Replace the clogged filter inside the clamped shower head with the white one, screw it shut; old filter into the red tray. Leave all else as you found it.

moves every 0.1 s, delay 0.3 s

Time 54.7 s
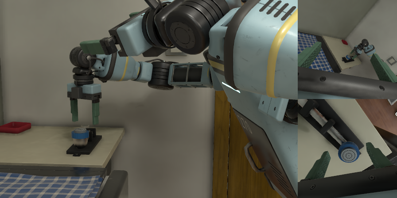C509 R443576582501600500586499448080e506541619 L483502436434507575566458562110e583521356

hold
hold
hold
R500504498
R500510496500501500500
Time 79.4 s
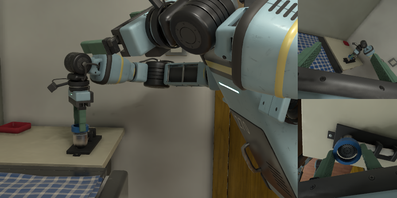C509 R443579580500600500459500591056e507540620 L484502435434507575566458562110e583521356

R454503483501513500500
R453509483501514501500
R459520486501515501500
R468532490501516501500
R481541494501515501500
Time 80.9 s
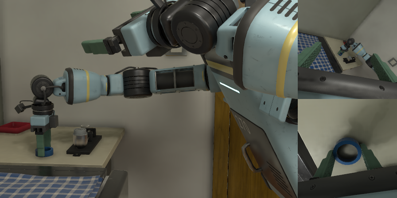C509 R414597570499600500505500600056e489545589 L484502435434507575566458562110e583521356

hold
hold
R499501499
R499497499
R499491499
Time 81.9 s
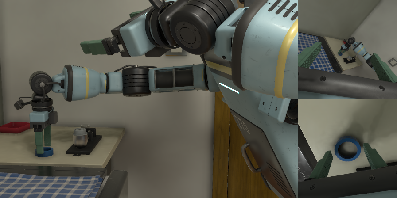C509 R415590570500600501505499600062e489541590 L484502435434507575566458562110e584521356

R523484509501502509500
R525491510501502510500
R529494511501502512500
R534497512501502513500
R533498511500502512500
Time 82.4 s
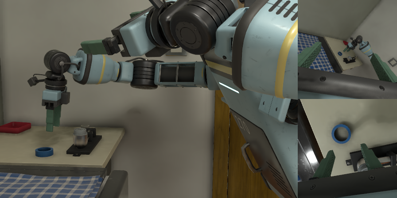C509 R423577573487599502508499600058e495539605 L484502435434507575566458562110e583521356

R528498509500502511500
R521500506501501508500
R513500504501500504500
R506500502500500502500
hold
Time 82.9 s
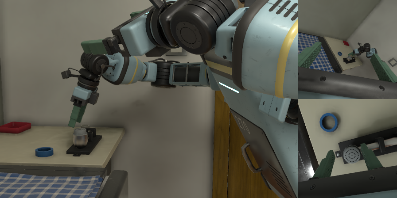C509 R440576579465594505512500599058e513541626 L484502435434507575566458562110e583521356

hold
R500502500
R500506500
R500511501
R499513501500500500495
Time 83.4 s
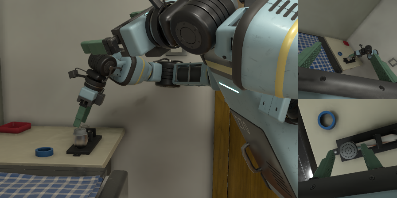C509 R442576580463593505512500599058e517541629 L484502435434507575566458562110e583521356

R500512500
R500508500
R500503500500500500495
R500501500
R500500500500500500495
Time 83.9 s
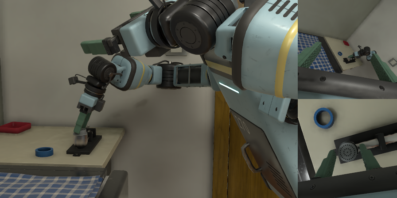C509 R442581580463593505512500599053e518543630 L484502435434507575566458562110e583521356

hold
R500500500500500500495
hold
R500500500500500500495
hold
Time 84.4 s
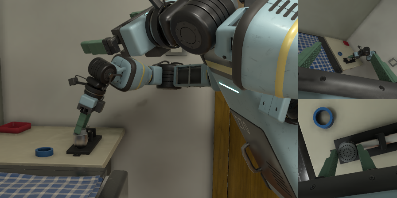C509 R442582580463593505512500599041e518543630 L484502435434507575566458562110e583521356

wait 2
R500496500
R499491500
R497482501e497491499
R493478504500501500500
R481484512
R468495520500502500500
R461503524500502500500
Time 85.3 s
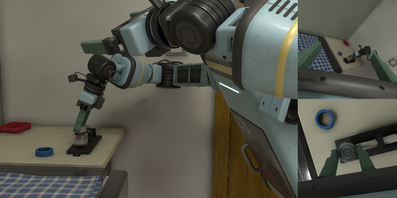C509 R442578580463593505512500599040e517541629 L484502435434507575566458562110e583521356

R460507524500502500500
R463516522501503500500
R469526519501503501500
R482534512501502501500
R494538505500502500500
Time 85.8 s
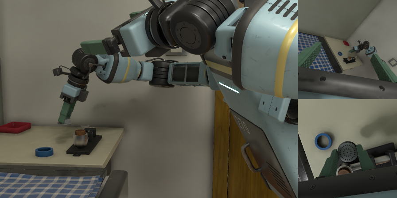C509 R425575590464593505515500599040e511540624 L484502435434507575566458562110e583521356

R499533501
R500524500500501501500
R501516500
R501511500
R500505500
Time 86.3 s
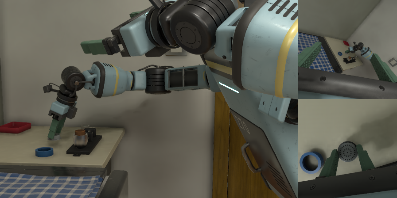C509 R416591595464593507520500598040e507546620 L484502435434507575566458562110e583521356

hold
hold
R500500500500500499513
hold
R500500499500500500500
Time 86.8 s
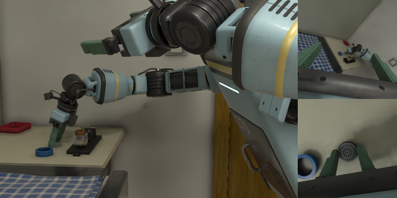C509 R416596595463593508520500598040e508548620 L484502435434507575566458562110e583521356

hold
R500499500
R500495501
R500488500
R500476499
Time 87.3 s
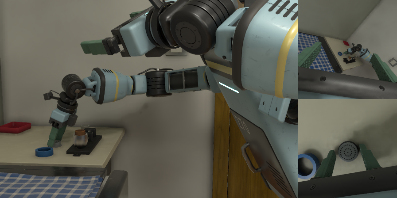C509 R416596595464593508520500598053e508548619 L484502435434507575566458562110e583521356

R502467498e500484503
R512462492500499501500
R524464485500498502500
R535476479501497504500
R541489476501497504500
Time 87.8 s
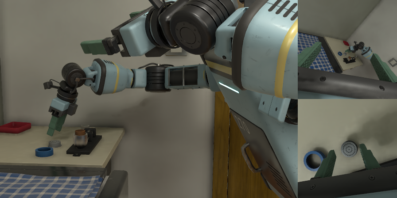C509 R418583594463593507519500598053e508543621 L484502435434507575566458562110e583521356

R540498476500497503500
R533499480500497503500
R523501485500498502500
R514501491500499501500
R506501496
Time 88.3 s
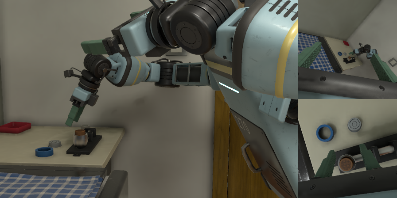C509 R438576582456590507514500599053e518541630 L484502435434507575566458562110e583521356

hold
hold
R500503500
R500506500
R501511500
R501515500500499500487
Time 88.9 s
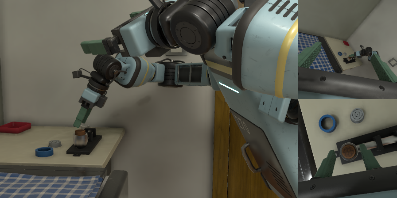C509 R442576580455589506513500599053e519541631 L484502435434507575566458562110e583521356

R501513500
R500508500500500500500
R500504500
hold
hold
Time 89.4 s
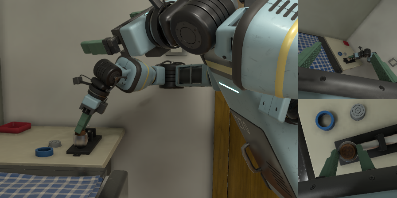C509 R442582580455589506512500599040e520543631 L484502435434507575566458562110e583521356

R500500500500500500460
hold
hold
hold
hold
